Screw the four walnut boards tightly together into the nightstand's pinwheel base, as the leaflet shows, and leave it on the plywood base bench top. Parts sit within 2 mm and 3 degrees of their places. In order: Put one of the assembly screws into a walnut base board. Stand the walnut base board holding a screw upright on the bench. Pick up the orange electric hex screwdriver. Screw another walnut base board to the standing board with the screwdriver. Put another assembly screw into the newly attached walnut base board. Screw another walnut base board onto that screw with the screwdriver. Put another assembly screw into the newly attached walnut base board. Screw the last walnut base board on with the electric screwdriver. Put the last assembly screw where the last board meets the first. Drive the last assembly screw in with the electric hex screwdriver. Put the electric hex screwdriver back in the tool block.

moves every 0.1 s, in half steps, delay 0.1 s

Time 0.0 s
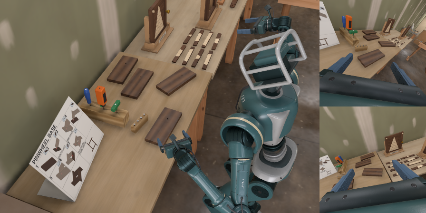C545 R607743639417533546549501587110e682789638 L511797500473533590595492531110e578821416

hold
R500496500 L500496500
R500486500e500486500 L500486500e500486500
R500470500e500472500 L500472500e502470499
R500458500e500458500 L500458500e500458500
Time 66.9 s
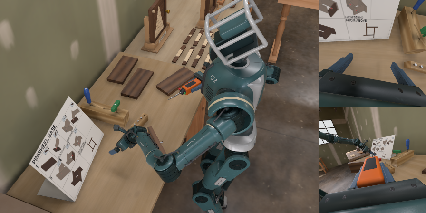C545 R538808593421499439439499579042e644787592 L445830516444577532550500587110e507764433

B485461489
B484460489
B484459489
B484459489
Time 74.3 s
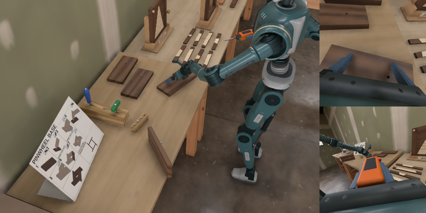C545 R633808715408499460460499592042e737787689 L519849661448574543564501576110e569776573

L550532405494476489500
L551532402497474490500
L552532400497472490500
L552530400497472490500
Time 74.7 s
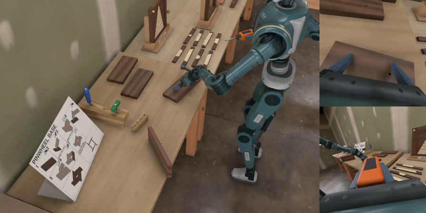C545 R633808715408499460460499592042e737787689 L527849646442574536553501585110e573777563

L554530399496472489500
L555530401496474489500
L554530404497474490500
L551530409497476490500
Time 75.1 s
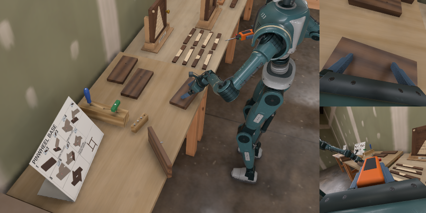C545 R633808715408499460460499592042e737787689 L537849626437574524536501593110e583775547

L544530421499480490500
L537530436499482490500
L529530453499486490500
L523530468498490488500
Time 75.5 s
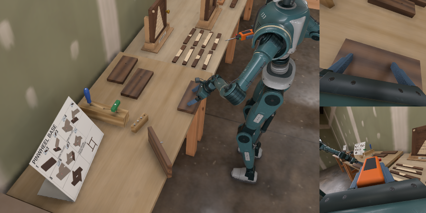C545 R633808715408499460460499592042e737787689 L543850615434573518527501596110e588773541

hold
L514530483
hold
hold
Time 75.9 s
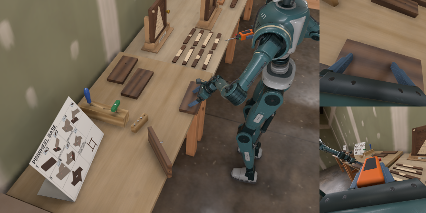C545 R633808715408499460460500592042e737787689 L543850614435574517526500597110e588772540

hold
L508510493
L499494503
L484488530500504494500
L473484555501510497500
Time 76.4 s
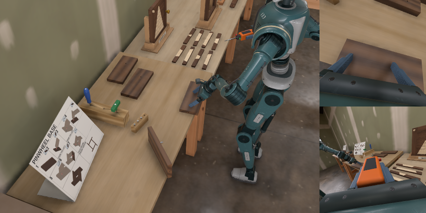C545 R633808715408499460460499592042e737787689 L543849614438576516525500597110e587772541

L475498554500510500500
L483512539500508500500
L491520519
L498522507
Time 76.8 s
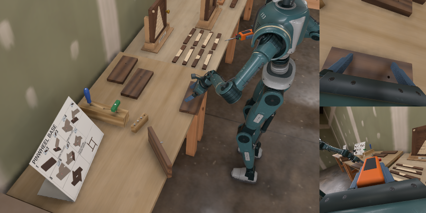C545 R633808715408499460460500592042e737787689 L538849624439577520531500595110e583775547

L502526499
L502532499
L502534499
hold
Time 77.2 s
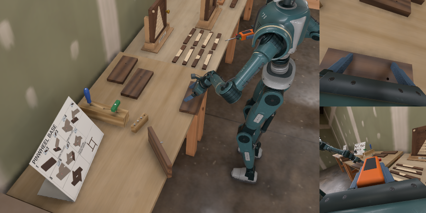C545 R634808715408499460460499592042e737786689 L538850625437575520531501595110e583776547

hold
L508534498
L513534494
L520534491
L530534489
